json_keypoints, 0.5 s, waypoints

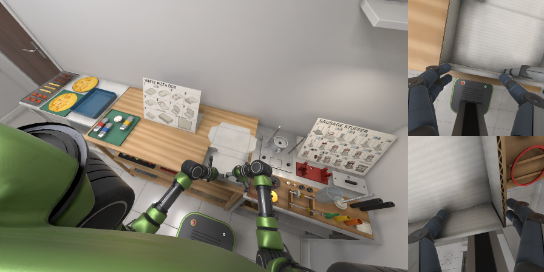R 387 -75 861, -17 1 -99, -20 -98 3, 107, tips 0 -63 146, 12 62 147, -12 62 146. L 381 74 910, 33 0 -94, 11 -99 4, 87, tips 0 52 145, 12 -52 145, -12 -52 147. Base. Camera 91 22 1738, 52 17 -83, 32 -95 0
{"right": {"points": [407.4, -75.6, 978.8, 399.5, -12.4, 858.8, 374.6, -137.1, 862.3], "thumb": [0.0, -62.5, 146.1], "index": [11.5, 61.5, 146.9], "middle": [-11.5, 62.0, 146.3]}, "left": {"points": [341.4, 74.6, 1022.9, 386.5, 21.3, 911.7, 375.0, 127.1, 907.4], "thumb": [0.0, 51.9, 144.7], "index": [11.5, -51.8, 144.5], "middle": [-11.5, -51.6, 146.7]}, "base": [0.0, 0.0, 0.000]}

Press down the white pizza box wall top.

{"right": {"points": [420.8, -72.9, 999.4, 412.4, -12.2, 878.2, 386.2, -136.6, 884.5], "thumb": [0.0, -62.4, 145.6], "index": [11.5, 61.9, 146.8], "middle": [-11.5, 62.1, 146.2]}, "left": {"points": [342.2, 75.7, 999.0, 385.0, 21.4, 887.0, 373.3, 129.0, 882.7], "thumb": [0.0, 53.9, 146.5], "index": [11.5, -51.8, 147.5], "middle": [-11.5, -51.9, 146.0]}, "base": [0.1, -0.2, -0.001]}
